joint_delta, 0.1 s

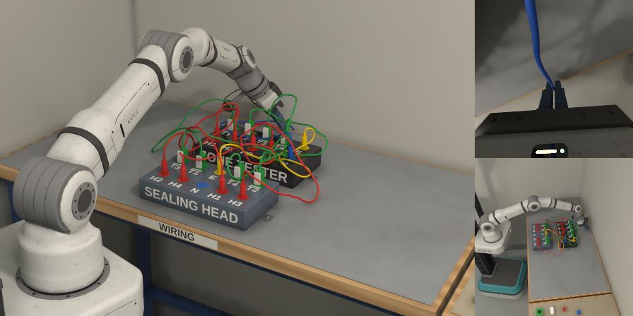R joints -19 65 49 -35 44 62, 869 192 27, 53 -23 -82, 38 93 -1, 3. Torso joints 481. Base. Camera -534 -1001 805, 65 63 -43, 70 -71 2

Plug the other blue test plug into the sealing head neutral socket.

R500494498504507494501 B500500500
